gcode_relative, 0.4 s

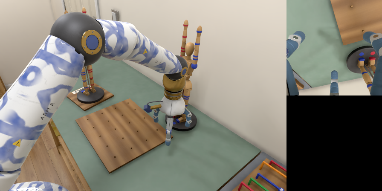R 613 114 95, 2 1 -100, 76 65 2, 123, tips 0 -70 147, 60 35 147, -60 35 147. Base. Camera 204 -283 624, 48 67 -56, 81 -59 -1

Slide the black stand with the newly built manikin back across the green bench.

G91 G1 X-48.8 Y-9.3 Z38.2 A0.0 B0.0 C0.0 S124.1
